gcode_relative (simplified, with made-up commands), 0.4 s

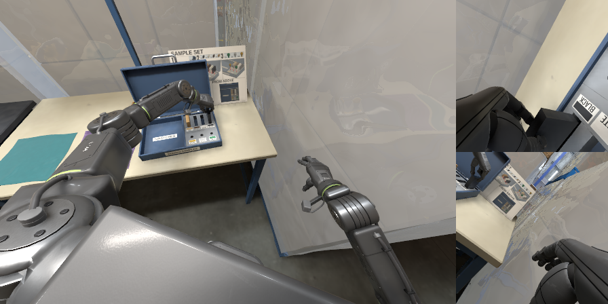R 447 -141 937, 37 12 -92, 87 31 39, 81, tips 13 -10 103, 18 89 104, 3 90 105, -11 90 102, -24 88 86. L 688 329 910, 33 18 -93, -54 84 -3, 4, tips 14 -29 104, 14 -52 105, 6 -38 53, -9 -36 47, -18 -35 43. Base. Head 19 53. Camera 124 25 1412, 56 19 -80, 33 -95 0

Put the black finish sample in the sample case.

T2 G91 G1 X-0.6 Y-0.2 Z-9.6 A0.0 B0.0 C0.0 S0.0
